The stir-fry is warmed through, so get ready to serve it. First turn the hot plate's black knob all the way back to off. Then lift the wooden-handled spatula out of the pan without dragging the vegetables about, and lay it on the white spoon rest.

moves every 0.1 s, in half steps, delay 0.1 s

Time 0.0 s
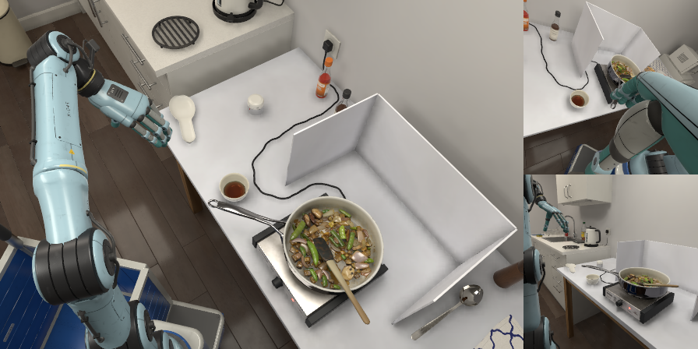C559 R430701406500600500597500478114t518487647i525624648m505625649r485625645l467623622e425661305

hold
Rm500498500
Ri497500500m500477498r500488501l500497501
Ri495500500m500448482r500451492l502474508
Ri494500499m502435454r502430465l507437495
Rm503453449r503439437l509428462
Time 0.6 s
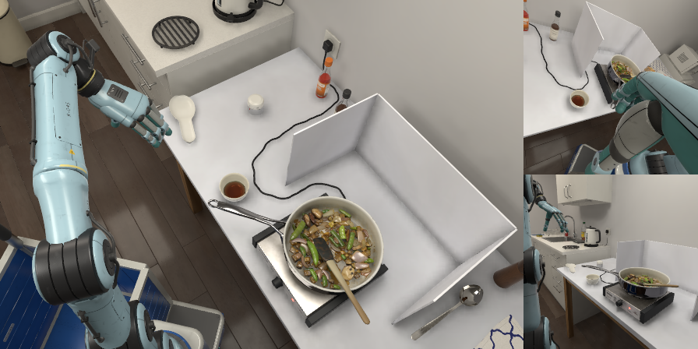C559 R430701406500600500597500478100t518487647i521623648m504586640r485592643l468607628e425661305

Rm502479463r503471444l505454445
Rl502486455
Rm500498492l500500480
Ri499501500m500500494r500500497l501500494
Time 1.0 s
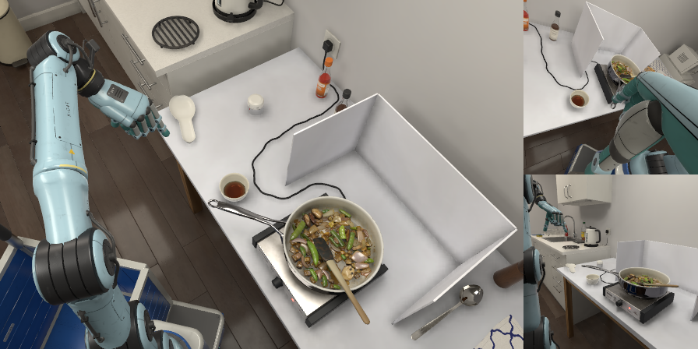C559 R430701406500600500597500478080t518487647i519619649m507552594r488547580l474546575e425661305

R509508488504504502500t500503501i499498500l501500497
R522522473510508503500t500507501i499494500
R542538450518516504500t500510501i500491500
R560554430525522506500t500511500i500490499
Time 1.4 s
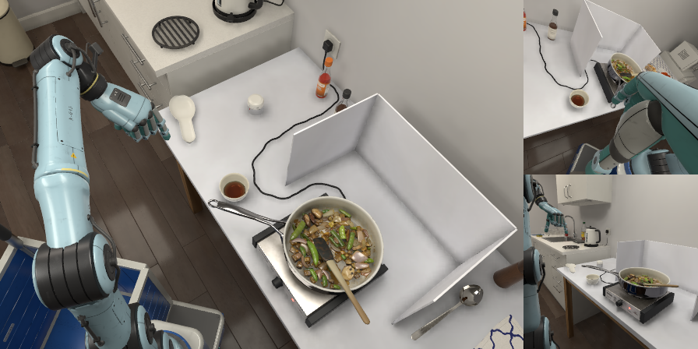C559 R432703404499600503597502475073t518492648i518614650m507552588r488547578l475546571e426661303

R571566416532528509500t500511500i500490500
R579572405536532511500t500511500i500490500
R581576401537532509500t500511500i500490500
R582578400537534509500t500511500i500489500
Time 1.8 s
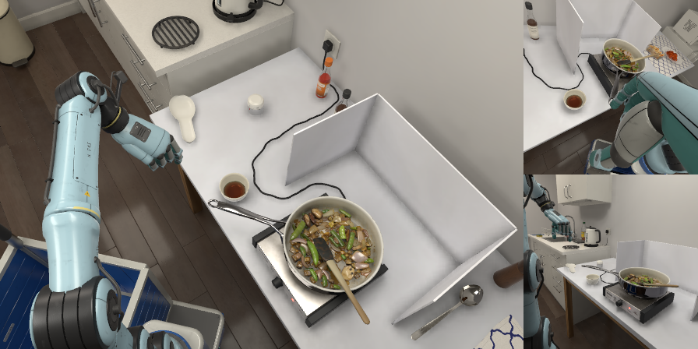C559 R443714392496598521592512462053t518506648i518601649m507552588r488547578l475546571e431658284

R579580400536534508500t500511500i500489500
R579580400534534509500t500510500i500495500
R579580400534532509500t500510500i500495500
R581580401536532511500t500502499i500495499
